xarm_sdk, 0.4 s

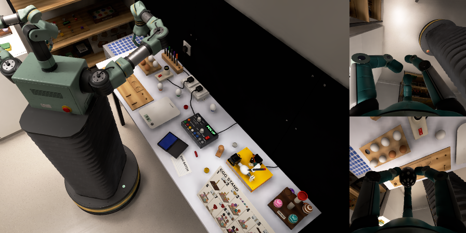R 560 -258 266, 0 0 -100, -99 17 0, 34, tips 0 -25 146, 22 12 146, -22 13 146. L 420 302 266, 0 0 -100, -1 -100 0, 10, tips 0 0 147, 16 -10 109, -17 -10 108. Base. Camera -726 -696 1362, 57 11 -81, 18 -98 0
right.set_servo_cartesian([559.6, -257.9, 266.2, -180.0, 0.2, -99.7])
right.set_gripper_position(204)
right.move_thumb(0.0, -24.6, 146.0)
right.move_index(21.9, 12.4, 146.0)
right.move_middle(-22.0, 12.8, 145.7)
left.set_servo_cartesian([419.7, 301.6, 266.3, 179.7, 0.0, -0.4])
left.set_gripper_position(58)
left.move_thumb(0.0, 0.3, 147.1)
left.move_index(16.3, -9.9, 108.5)
left.move_middle(-16.5, -9.7, 108.3)
base.move(0.0, 0.0, 0.0)

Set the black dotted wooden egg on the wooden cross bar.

right.set_servo_cartesian([559.8, -257.8, 266.2, -180.0, 0.1, -99.7])
right.set_gripper_position(117)
right.move_thumb(0.0, -17.0, 142.6)
right.move_index(12.1, 7.3, 141.4)
right.move_middle(-12.5, 7.6, 141.5)
left.set_servo_cartesian([419.7, 301.7, 266.4, 179.7, 0.0, -0.4])
left.set_gripper_position(59)
left.move_thumb(0.0, 0.1, 146.7)
left.move_index(16.4, -10.0, 108.4)
left.move_middle(-16.6, -9.8, 108.2)
base.move(-29.3, -34.3, -1.4)
